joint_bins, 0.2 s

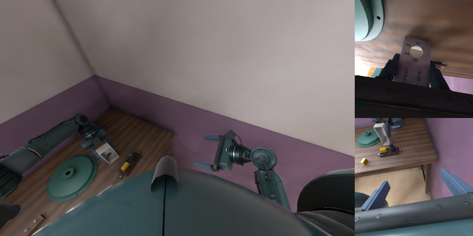R joints -22 7 7 135 -124 79 -57, 327 -125 185, 44 71 -55, 87 -49 6, 110. L joints 41 46 -54 60 91 -95 -129, 405 333 54, -41 -42 -81, 73 -69 -1, 58. Torso joints 494. Base. Camera 108 -6 640, 66 -5 -75, -7 -100 0

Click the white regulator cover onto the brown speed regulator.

128 128 128 128 128 128 128 255 128 128 128 128 128 128 128 110 128 128 128 128
